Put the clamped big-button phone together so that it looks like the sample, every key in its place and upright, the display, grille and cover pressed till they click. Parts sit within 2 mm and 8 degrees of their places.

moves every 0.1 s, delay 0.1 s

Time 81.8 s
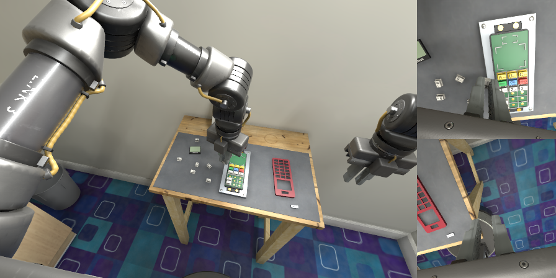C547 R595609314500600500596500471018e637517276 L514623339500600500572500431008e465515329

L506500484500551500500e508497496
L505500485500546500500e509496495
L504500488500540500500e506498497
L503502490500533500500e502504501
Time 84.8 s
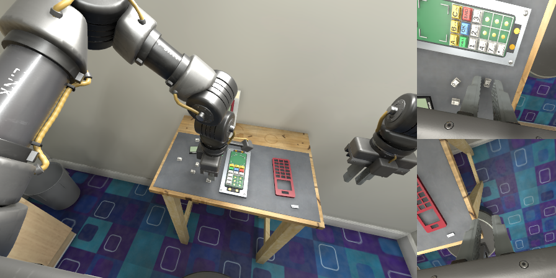C547 R595609314500600500596500471018e638517276 L502628328500600500475500403018e457515331

L493508499
hold
hold
L500500500
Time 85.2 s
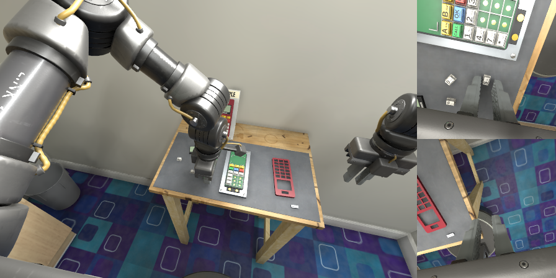C547 R595609314500600500596500471018e637517276 L500630328500600500475500403018e455517332

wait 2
L500503500500501500500
L500505500
L500506500500501500500
L500504501
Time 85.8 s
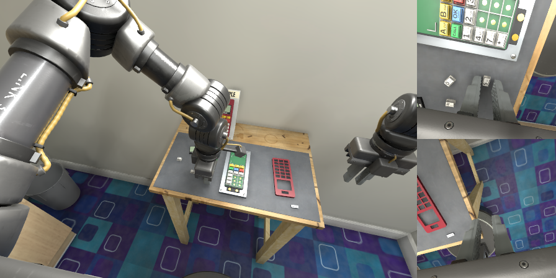C547 R595609314500600500596500471018e637517276 L500631328500600500474500403018e456518332

L500502500
L500501500
L499500499500500500491
L499500500
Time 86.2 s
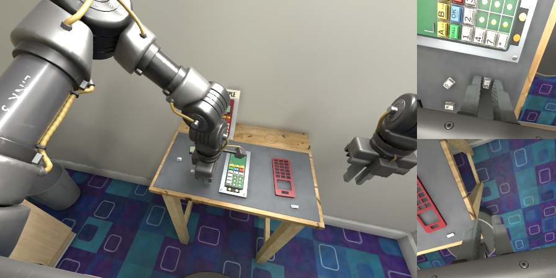C547 R595609314500600500596500471018e637517276 L500632328500600500474500404018e456519332

hold
hold
L500499500500500500497
L500497500
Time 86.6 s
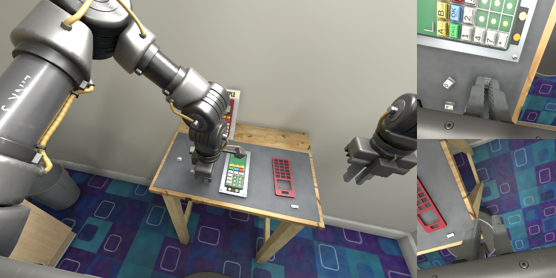C547 R595609314500600500596500471018e637517276 L500632328500600500474500404009e456519332

L502492500
L509483500
L518476500500499500500
L531480500500498500500
